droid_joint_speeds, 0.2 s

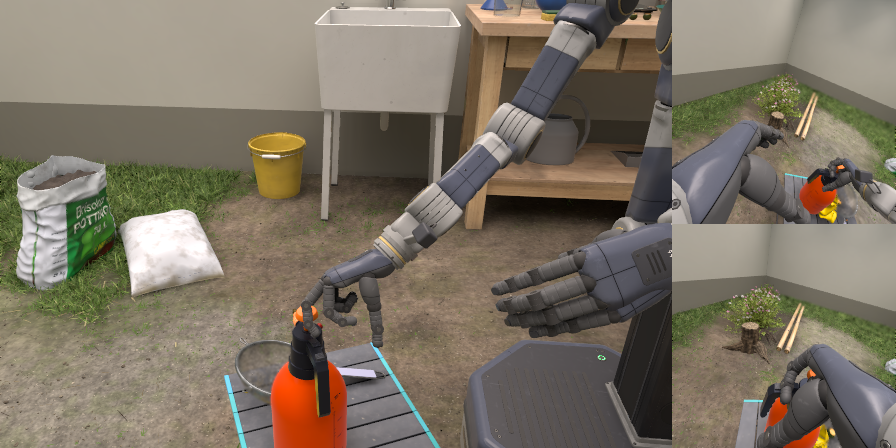R joints -40 42 -28 38 -21 -34 85, 519 273 628, 12 46 -88, 98 7 17, 54, tips 15 -12 123, 19 31 95, 4 83 125, -9 33 67, -20 34 62. L joints 83 5 6 118 66 -106 4, 289 416 837, 58 -56 -59, -71 -71 -2, 96, tips 15 12 123, 21 -106 124, 4 -106 125, -13 -107 122, -28 -104 102. Torso joints 449. Camera 451 955 1165, 9 -89 -45, -99 -11 0

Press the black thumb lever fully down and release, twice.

[0.00, 0.00, 0.00, 0.00, 0.00, 0.00, 0.00, 0.43, 0.000, 0.000, 0.000, 0.000, 0.000, 0.000, 0.000, 0.000, 0.000, 0.000, 0.000, 0.000, 0.000, 0.000, 0.000, 0.00, 0.00, 0.00, 0.00, 0.00, 0.00, 0.00, 0.00, 0.000, 0.000, 0.000, 0.000, 0.000, 0.000, 0.000, 0.000, 0.000, 0.000, 0.000, 0.000, 0.000, 0.000, 0.000, 0.000]
